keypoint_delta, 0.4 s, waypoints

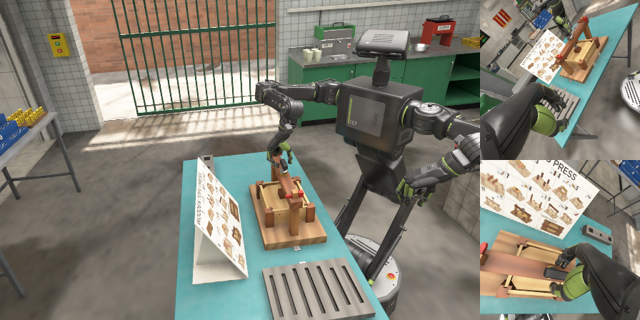R 134 647 1098, 33 94 -7, -92 34 19, 36, tips 15 21 124, 23 72 125, 6 73 125, -10 41 64, -21 39 58. L 472 593 752, -1 100 0, 92 0 -39, 19, tips 15 -30 125, 24 -64 126, 6 -64 125, -10 -41 66, -22 -39 59. Base. Camera 903, -3 49 87, 100 6 0

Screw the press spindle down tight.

R499472484498501546506498510t500500500i500500500m500500500r500500502l500500501 L500500500504500498496500502t500501500m500499500r500500500l500500500 B500500500
